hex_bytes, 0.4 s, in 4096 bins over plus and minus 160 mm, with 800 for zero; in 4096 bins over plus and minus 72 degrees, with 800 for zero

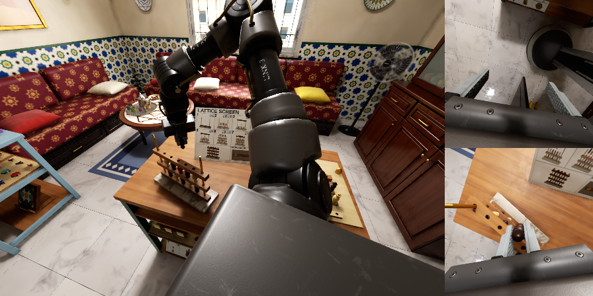R -167 402 521, -9 97 24, 93 0 37, 20. L -329 364 -8, 0 100 0, 96 0 -27, 110. Base. Head -62 40. Camera 1442, 0 64 77, 100 0 0

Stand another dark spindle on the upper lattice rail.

8AE4D8865800800800FFF800800800800800800000800800800800800
